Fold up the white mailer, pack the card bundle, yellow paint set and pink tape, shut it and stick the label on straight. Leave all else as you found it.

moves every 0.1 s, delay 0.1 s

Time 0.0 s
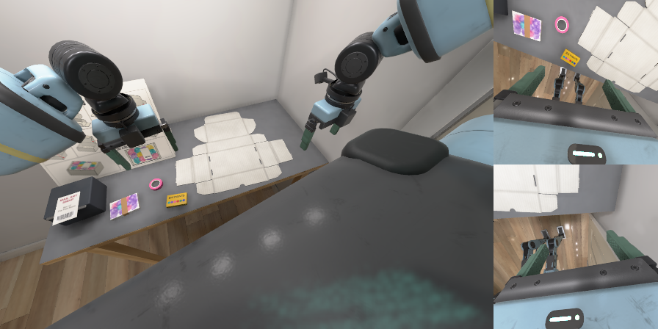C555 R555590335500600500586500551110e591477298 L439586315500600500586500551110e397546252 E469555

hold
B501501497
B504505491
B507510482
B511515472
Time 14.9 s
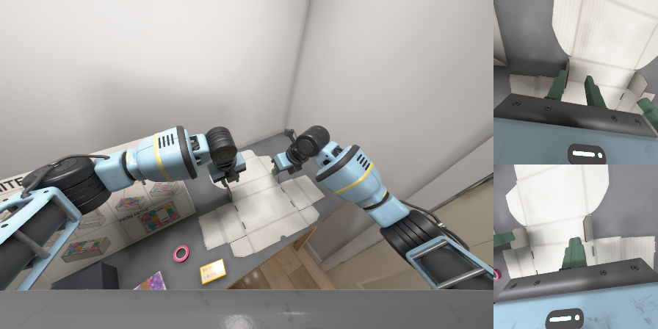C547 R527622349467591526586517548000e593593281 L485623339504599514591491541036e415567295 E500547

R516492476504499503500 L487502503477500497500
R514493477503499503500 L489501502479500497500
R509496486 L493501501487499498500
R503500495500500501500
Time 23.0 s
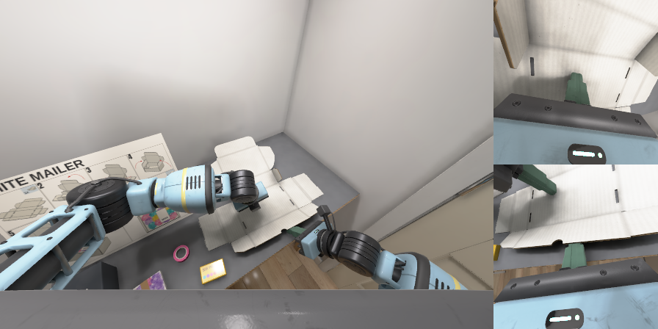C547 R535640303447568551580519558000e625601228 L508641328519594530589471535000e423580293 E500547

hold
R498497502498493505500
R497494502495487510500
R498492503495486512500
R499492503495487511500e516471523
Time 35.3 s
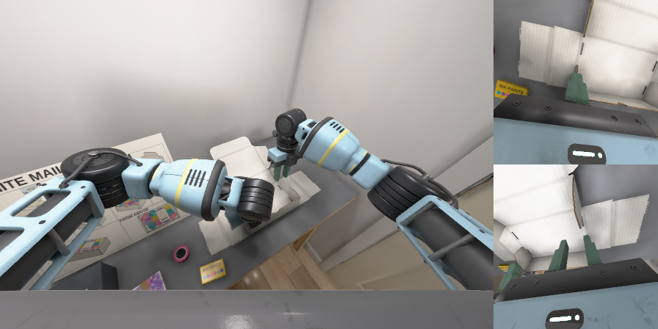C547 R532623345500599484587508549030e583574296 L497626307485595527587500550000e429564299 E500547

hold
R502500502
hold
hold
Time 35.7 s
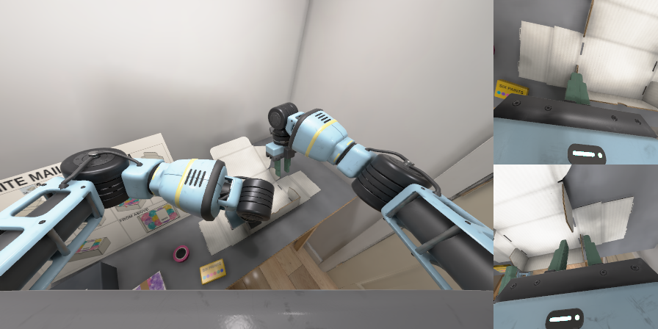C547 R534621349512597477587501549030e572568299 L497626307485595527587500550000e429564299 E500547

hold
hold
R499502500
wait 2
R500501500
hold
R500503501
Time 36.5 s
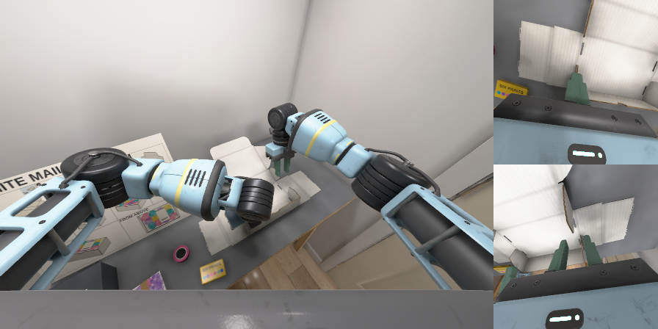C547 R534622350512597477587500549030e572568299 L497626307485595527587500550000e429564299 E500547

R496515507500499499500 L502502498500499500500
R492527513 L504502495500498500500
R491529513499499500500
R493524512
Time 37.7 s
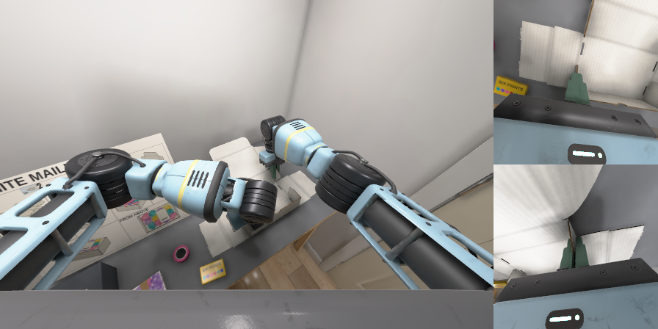C547 R530636356514596477585500552002e552568299 L498626306484595527586500552000e430565299 E500547

hold
hold
R500500500501501501500
R500500500504501503500
R501500499506501504500
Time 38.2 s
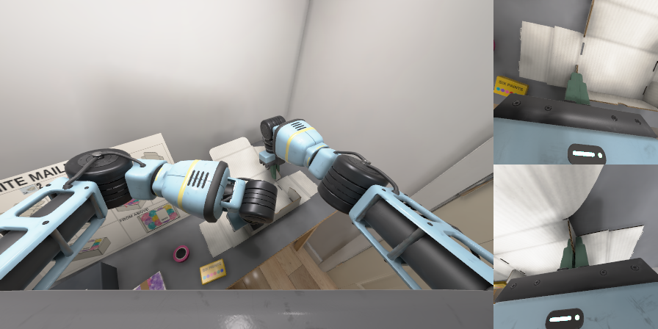C547 R530636356514597479585499552002e553568299 L498626306484595527586500552000e431565299 E500547

R502500499507501505500
R502500499508501506500e537508496
R503499499511502507500
R503499498515502509500
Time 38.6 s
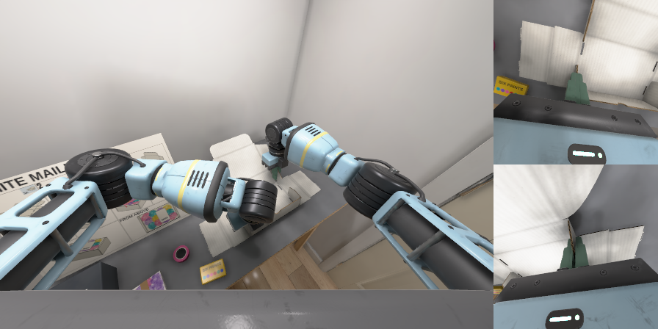C547 R531636355508599488585500552002e569573298 L498626306484595527586500552000e430565299 E500547

R503500498516501510500
R503500498516501510500
R503501498516501510500
R503501498516501510500
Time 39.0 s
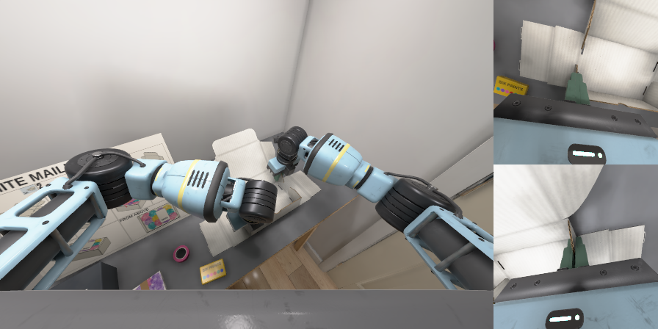C547 R532636354492599514586499552002e588579292 L498626306484595527586500552000e430565299 E500547

R503501498516500510500
R503502498516500510500
R503503498517501510500
R503503498517501510500
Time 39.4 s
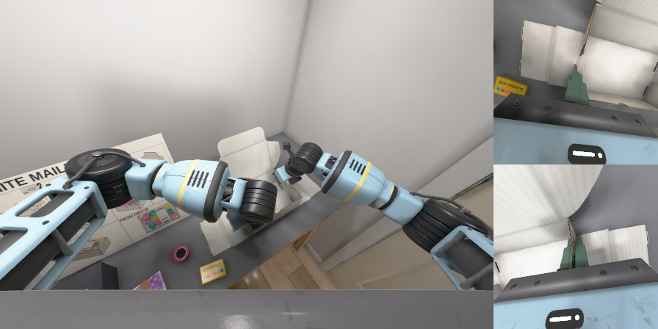C547 R533636352478590537586500551002e602585283 L498626306484595527586500552000e430565299 E500547

R503504497519500511500
R504505497522500513500
R503504498518500510500 L501503499
R502503498510500506500
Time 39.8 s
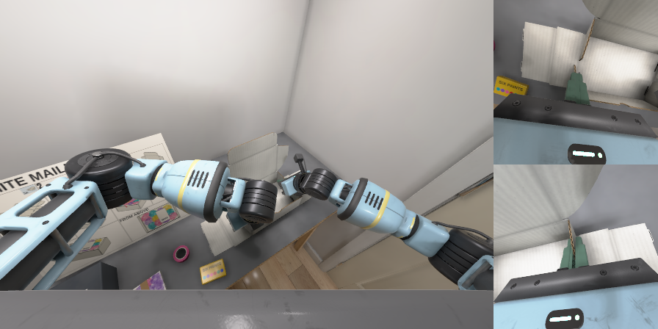C547 R534637351463570561586500551002e612592269 L498626306483595527586500552000e430565299 E500547

R500502500504500503500
R500503500502500501500 L500501500
L501492499
L498483498501500501500
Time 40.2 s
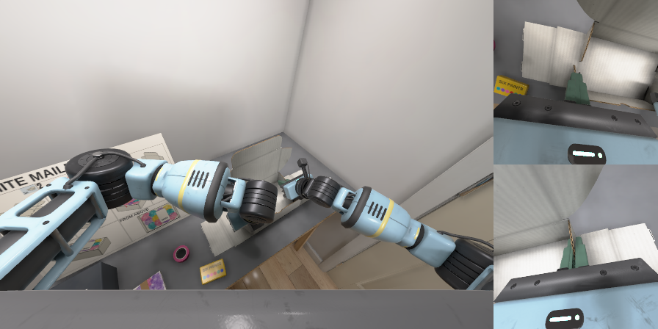C547 R534637350461566564586500551002e614594265 L498626306484595527586500552000e431565299 E500547

L479486499510500506500e492486502
L458496500519500511500e489479503
L451501501521500512500e489478503
L453502501516500510500e484486500
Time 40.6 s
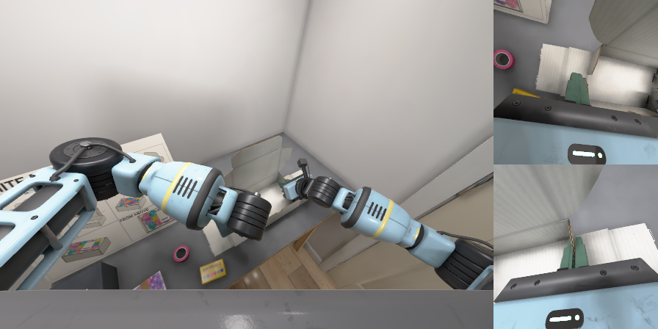C547 R534637350461566565586500552002e614594265 L486622305474586544586500551000e428559300 E500547

R500503501500500503500 L454506500502500501500e460492493
R500503501499500504500 L455512498488500493500e436494484
R500503501499500503500 L455515497482500490500
L460517497482500489500
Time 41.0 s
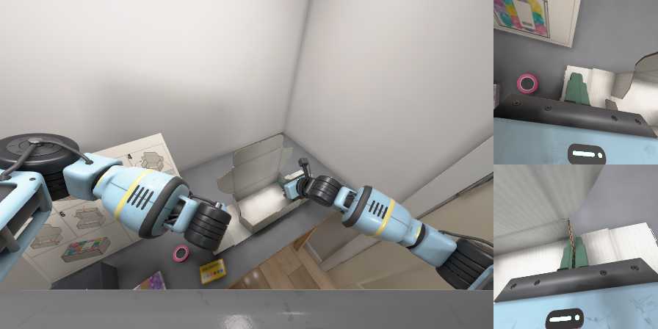C547 R534637351460566564586503551002e614593265 L468625305473585545586500551000e411554297 E500547

L471528497487500493500
L482535498493500497500
L492525499
hold
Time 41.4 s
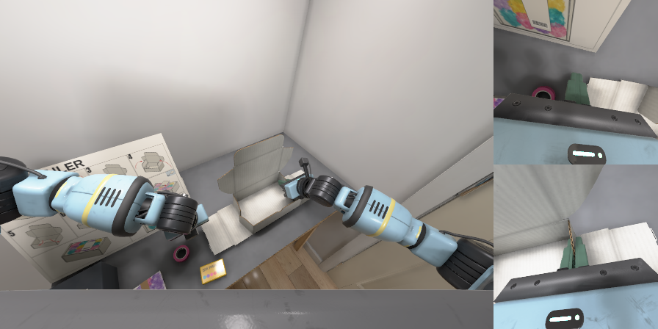C547 R534637351459566563586504552002e615593265 L455636303484595527586500551000e391558287 E500547

hold
hold
hold
hold
L517490497501500498500
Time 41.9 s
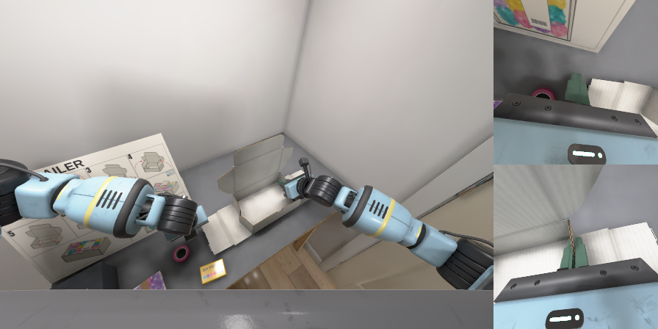C547 R534637351459566563586504551002e614593265 L454638303484595527586500551000e391559286 E500547

L535482493502499496500
L546486495503500495500
L550495498503501495500e538508518
L549498500503502495500e540507517
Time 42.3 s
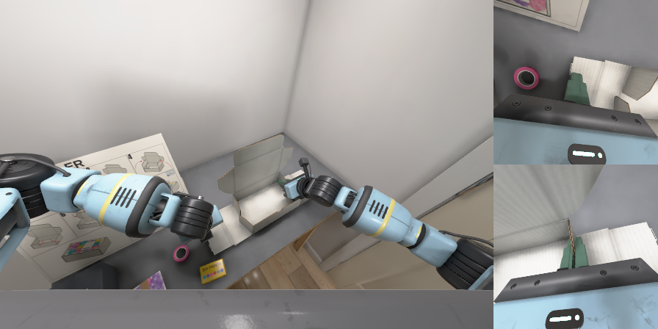C547 R534637351459565564586504551002e614593265 L467633302488595529586495551000e399560291 E500547

L546499501502502496500e538507513
L543499507502501497500e536507510
L540499513e534504508
L529500513500501499500e526502506
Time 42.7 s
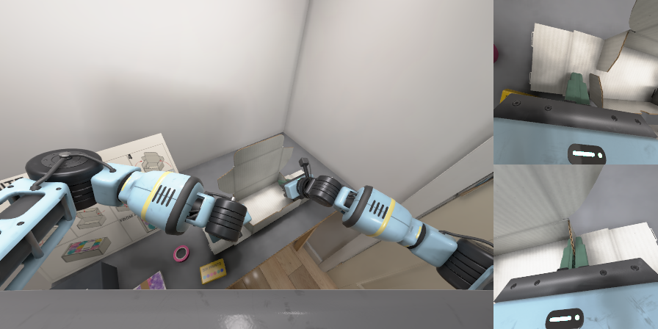C547 R534637351459565564586504551002e614593265 L490632304495594533586488549000e416563297 E500547

L519500510e516500503
L510500506
L501499502
L480500493500500500500
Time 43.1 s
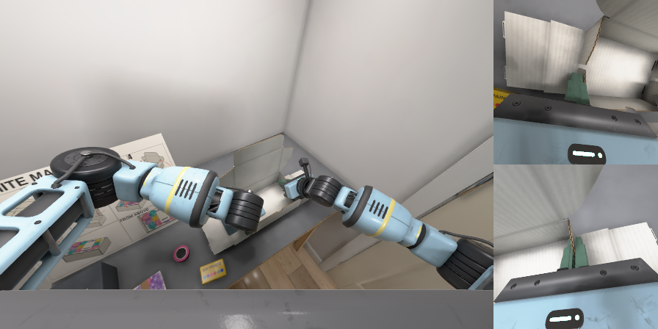C547 R534637351459565564586504551002e614593265 L497632307495594533586487549000e425564299 E500547

L459499487500499501500
L448499489498498503500e456492490
L446500495497498505500e457488488
L448501498497498505500e459489485
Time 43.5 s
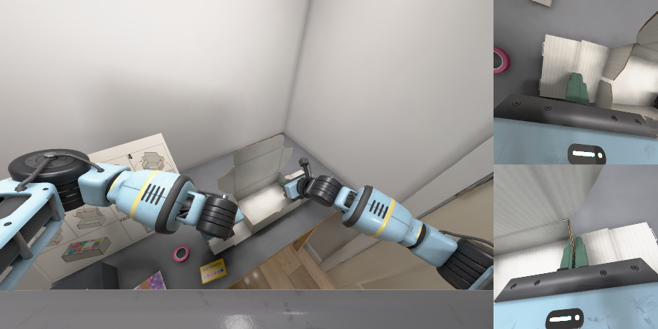C547 R534637351459566563586504552002e615593265 L479631303492595532586490550000e412562296 E500547

L451503498497498505500e463491484
L458512500497499505500
L468521502497499504500
L482516501
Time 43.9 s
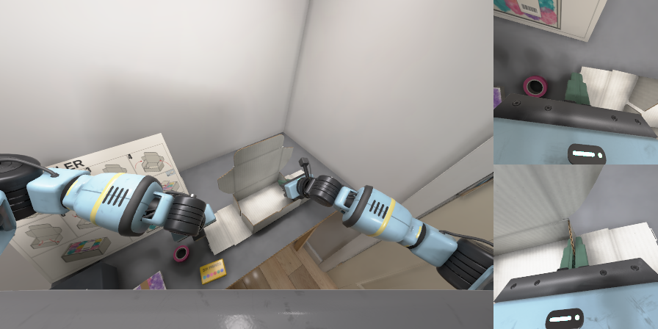C547 R534637351459566563586504552002e615593265 L459635302485595527585499552000e395559289 E500547

hold
hold
hold
hold
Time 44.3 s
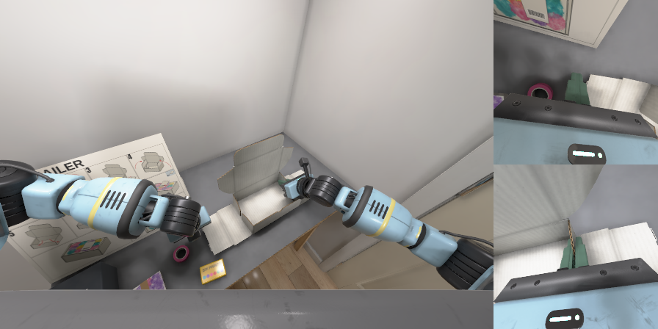C547 R534637351459565563586504551002e614593265 L456638302484595526585500553000e392560287 E500547

hold
L503504502
L506507504
L508505505
L507500505
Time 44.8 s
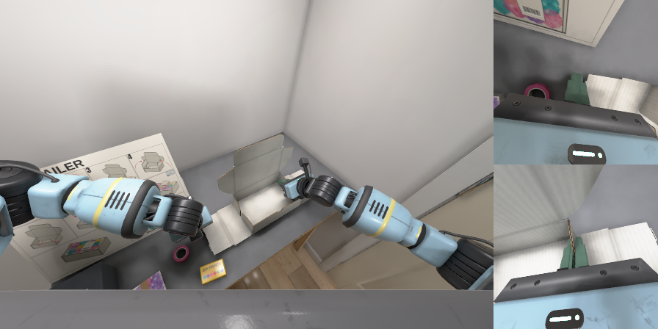C547 R534637351459566563586504551002e614593265 L458639303484595526585500553000e394561287 E500547

L505495503
L504490502
L506480503e503487504
L508471505501500500500e504482506
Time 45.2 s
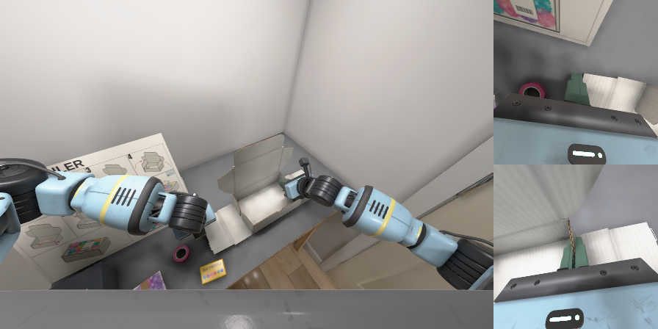C547 R534637351459566564586503551002e615593265 L460638304483595526585501553000e396561289 E500547

L510471506503500501500
R498504499501500501500 L512476507504500502500
R498503499501500500500 L514478508508500504500
R498504499501500499500 L515479509512500506500
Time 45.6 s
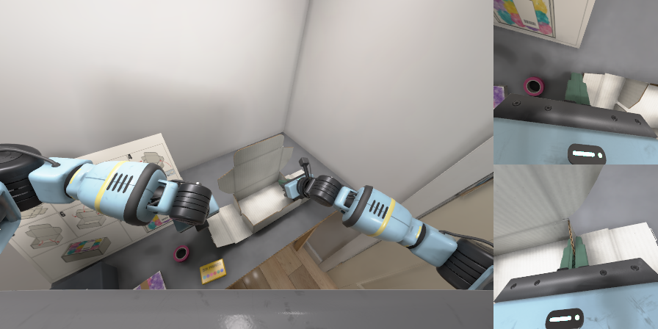C547 R534637351460566564586503551002e614593265 L462627306482594528585501553000e399555292 E500547

L518481510514500508500
R498503499502500500500 L520482511515500509500e541491516
L523482513514500508500
L526483515511500506500e541485511
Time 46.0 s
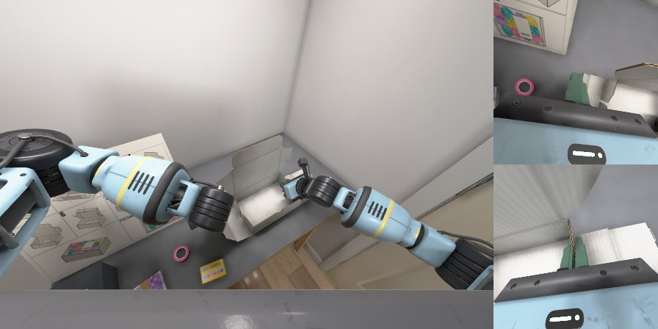C547 R534637351461566565586500551002e614594265 L469619310472585544585500553000e413551298 E500547

L528486516506500503500e537480508
L528490517e529485505
L527495517
L525499516500501500512
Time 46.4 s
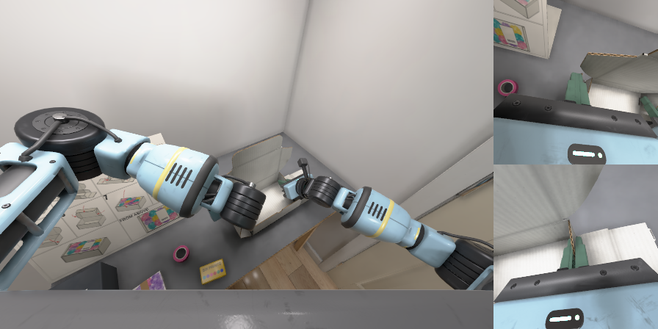C547 R534637351461566565586500551002e614594265 L482612317466577554584500554000e429545302 E500547

L523504514
L520509512500500500529
L514514509
L508517506500501499540
